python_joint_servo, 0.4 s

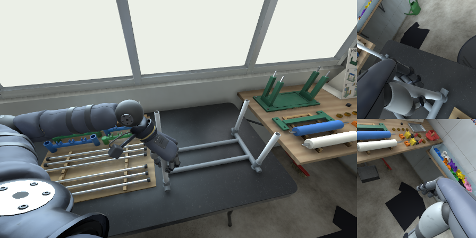R joints 98 97 -67 130 -103 96 -123, 381 -440 343, 0 0 -100, 88 -48 0, 96, tips 15 -12 123, 21 106 124, 4 106 125, -13 107 122, -28 104 102. L joints 47 73 -53 136 92 -65 -28, 340 193 155, 1 8 -100, -12 99 8, 13, tips 15 -32 124, 24 -59 125, 6 -61 124, -10 -43 56, -22 -42 51. Torso joints 641. Base. Head 26 43. Camera 125 36 618, 66 32 -68, 43 -90 0
right.servo_j([1.717, 1.696, -1.175, 2.263, -1.799, 1.669, -2.155])
right.gripper.move(0.096)
right.move_thumb(0.015, -0.012, 0.123)
right.move_index(0.021, 0.106, 0.124)
right.move_middle(0.004, 0.106, 0.125)
right.move_ring(-0.013, 0.107, 0.122)
right.move_little(-0.028, 0.104, 0.102)
left.servo_j([0.825, 1.274, -0.927, 2.366, 1.607, -1.135, -0.482])
left.gripper.move(0.013)
left.move_thumb(0.015, -0.032, 0.124)
left.move_index(0.024, -0.059, 0.125)
left.move_middle(0.006, -0.061, 0.124)
left.move_ring(-0.010, -0.043, 0.056)
left.move_little(-0.022, -0.042, 0.051)
torso.move(0.641)
base.move(0.000, 0.000, 0.000)
head.move(0.449, 0.751)

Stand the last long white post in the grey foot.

left.servo_j([0.805, 1.272, -0.939, 2.362, 1.584, -1.117, -0.489])
left.gripper.move(0.000)
left.move_thumb(0.016, -0.041, 0.121)
left.move_index(0.023, -0.055, 0.123)
left.move_middle(0.006, -0.059, 0.123)
